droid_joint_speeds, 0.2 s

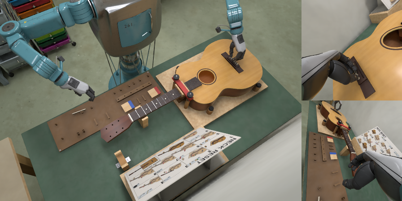R joints 118 104 -105 122 103 -63 -24, 365 -401 204, 0 0 -100, 77 64 0, 41, tips 15 19 125, 24 74 126, 6 74 125. L joints 73 74 -72 107 60 -56 39, 521 385 140, 1 0 -100, -100 0 -1, 9, tips 14 -34 125, 24 -58 125, 6 -59 125. Torso joints 316. Base. Camera 919 -389 1089, -38 24 -89, 52 85 0

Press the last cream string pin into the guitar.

[0.00, 0.01, 0.00, 0.00, 0.00, -0.01, -0.01, 0.58, 0.000, 0.000, 0.000, 0.000, 0.000, 0.000, 0.000, 0.000, 0.000, 0.05, 0.02, 0.04, 0.04, 0.05, -0.08, -0.02, 0.91, 0.007, -0.004, -0.005, 0.000, 0.000, 0.000, 0.000, 0.000, 0.000, 0.000, 0.000, 0.000, 0.00]
